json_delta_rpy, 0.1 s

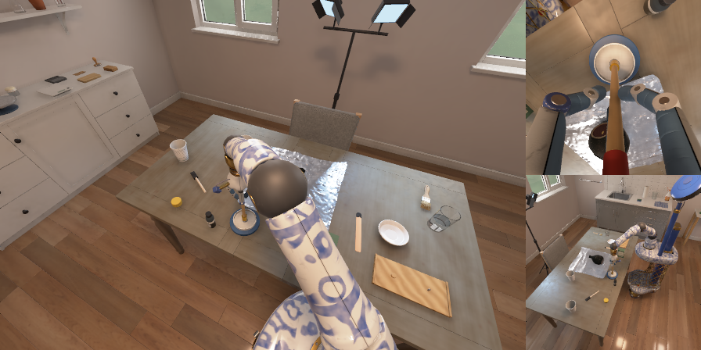R 459 396 190, -1 0 -100, 90 43 -1, 18, tips 0 -18 147, 14 7 145, -15 9 146. Base. Head 17 47. Camera 16 174 844, 65 20 -73, 29 -96 0

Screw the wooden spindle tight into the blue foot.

{"arm": {"rotation": {"roll": 0.3, "pitch": 0.0, "yaw": 12.5}, "grip": 0.14}}
